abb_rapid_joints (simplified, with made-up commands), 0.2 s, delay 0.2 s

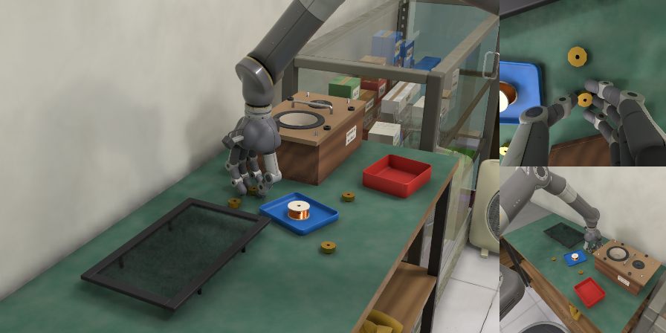R joints -5 63 -20 81 15 45 -4, 697 -97 25, 4 -2 -100, 83 -55 5, 24, tips 0 -20 176, 30 12 176, 0 27 179, -30 13 176. Torso joints 843. Base. Camera 378 1218 683, 22 -88 -41, -97 -24 -1
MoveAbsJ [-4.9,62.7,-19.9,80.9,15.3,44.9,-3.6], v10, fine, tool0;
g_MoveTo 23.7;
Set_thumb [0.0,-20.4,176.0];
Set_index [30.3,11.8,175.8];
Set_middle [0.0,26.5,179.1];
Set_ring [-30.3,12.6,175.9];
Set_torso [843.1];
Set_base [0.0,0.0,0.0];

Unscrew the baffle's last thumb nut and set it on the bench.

MoveAbsJ [-4.9,62.6,-19.9,81.0,15.4,44.7,-3.7], v10, fine, tool0;
g_MoveTo 25.6;
Set_thumb [0.0,-22.5,176.0];
Set_index [30.3,13.8,175.8];
Set_middle [0.0,28.4,179.2];
Set_ring [-30.3,14.6,175.9];
